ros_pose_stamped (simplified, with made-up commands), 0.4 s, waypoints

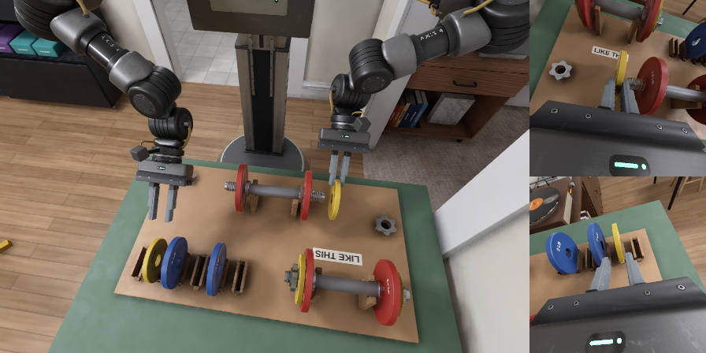R 691 -107 942, 82 0 -57, 0 -100 1, 27. L 544 282 947, 74 0 -67, 1 -100 0, 11. Camera 921 171 1500, -55 -9 -83, -15 99 -1
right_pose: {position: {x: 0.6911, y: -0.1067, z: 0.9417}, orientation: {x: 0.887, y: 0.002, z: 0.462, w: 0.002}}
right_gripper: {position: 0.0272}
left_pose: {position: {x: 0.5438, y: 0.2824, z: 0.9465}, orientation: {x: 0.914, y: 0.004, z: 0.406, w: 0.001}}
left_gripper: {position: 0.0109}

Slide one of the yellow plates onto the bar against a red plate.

right_pose: {position: {x: 0.6966, y: -0.1088, z: 0.9345}, orientation: {x: 0.887, y: 0.005, z: 0.461, w: -0.002}}
left_pose: {position: {x: 0.5377, y: 0.2768, z: 0.9393}, orientation: {x: 0.913, y: 0.005, z: 0.408, w: 0.001}}
left_gripper: {position: 0.0002}
